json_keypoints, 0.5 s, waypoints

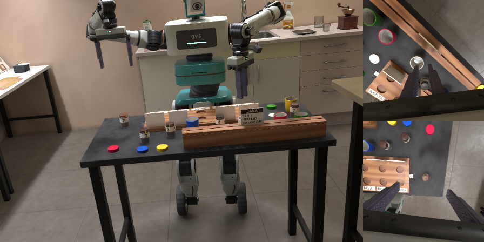R 401 -360 319, 0 0 -100, 0 -100 0, 128. L 560 199 184, -1 0 -100, 82 -57 -1, 24. Base. Camera 1987 126 642, -92 -12 -36, -9 99 -10
{"right": {"points": [400.7, -360.0, 439.1, 400.7, -286.0, 319.1, 400.6, -434.0, 319.0]}, "left": {"points": [560.5, 199.0, 304.0, 577.7, 186.5, 183.8, 541.6, 211.4, 184.1]}, "base": [0.0, 0.0, 0.000]}

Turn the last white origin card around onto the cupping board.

{"right": {"points": [400.5, -359.8, 439.6, 400.5, -285.7, 319.6, 400.6, -433.7, 319.5]}, "left": {"points": [605.8, 224.1, 296.4, 627.2, 224.1, 176.3, 583.4, 223.4, 176.5]}, "base": [-0.1, 0.0, 0.000]}
